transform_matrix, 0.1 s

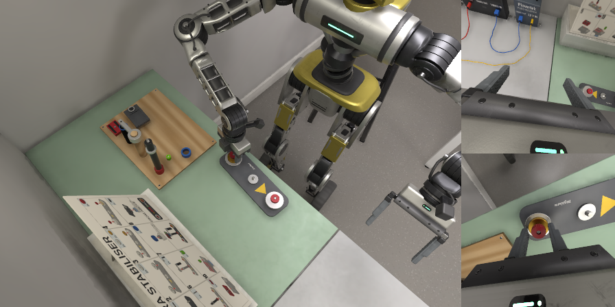R 403 -109 37, 0 0 -100, 24 97 0, 39. L 428 383 246, 69 -6 -72, -10 -99 -2, 110. Base. Camera 824 224 1004, -38 -31 -87, -64 77 1
right matrix: -0.970 0.244 0.003 0.403 0.244 0.970 0.002 -0.109 -0.002 0.002 -1.000 0.037; gripper: 0.039
left matrix: 0.716 -0.103 0.691 0.428 -0.085 -0.995 -0.061 0.383 0.693 -0.015 -0.720 0.246; gripper: 0.110
base: 0.000 0.000 0.000

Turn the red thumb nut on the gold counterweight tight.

right matrix: -0.989 -0.146 0.002 0.403 -0.146 0.989 0.003 -0.109 -0.002 0.002 -1.000 0.037
